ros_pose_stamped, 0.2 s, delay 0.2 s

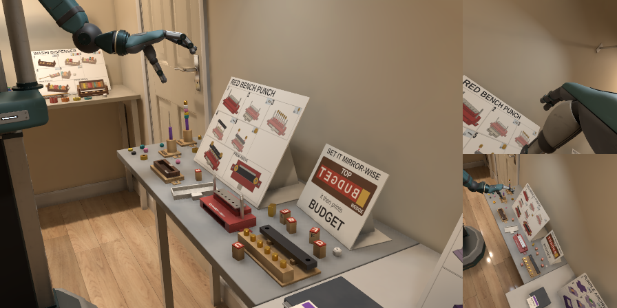R 296 528 340, 29 61 -73, 32 66 68, 96, tips 15 -12 123, 20 106 124, 4 98 125. Base. Camera 1389 96 474, -83 45 -32, 48 88 -3
pose: {position: {x: 0.2964, y: 0.5277, z: 0.3399}, orientation: {x: 0.206, y: 0.907, z: 0.357, w: 0.081}}
gripper: {position: 0.0960}
thumb: {thumb_x: 0.0151, thumb_y: -0.0120, thumb_z: 0.1231}
index: {index_x: 0.0202, index_y: 0.1057, index_z: 0.1242}
middle: {middle_x: 0.0040, middle_y: 0.0977, middle_z: 0.1254}
base: {forward: 0.0000, left: 0.0000, turn_left: 0.000}

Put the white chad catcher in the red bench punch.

pose: {position: {x: 0.2961, y: 0.5277, z: 0.3397}, orientation: {x: 0.207, y: 0.907, z: 0.357, w: 0.082}}
gripper: {position: 0.0718}
thumb: {thumb_x: 0.0150, thumb_y: -0.0120, thumb_z: 0.1231}
index: {index_x: 0.0156, index_y: 0.1057, index_z: 0.1242}
middle: {middle_x: 0.0062, middle_y: 0.0438, middle_z: 0.0749}
base: {forward: -0.0001, left: 0.0000, turn_left: 0.000}
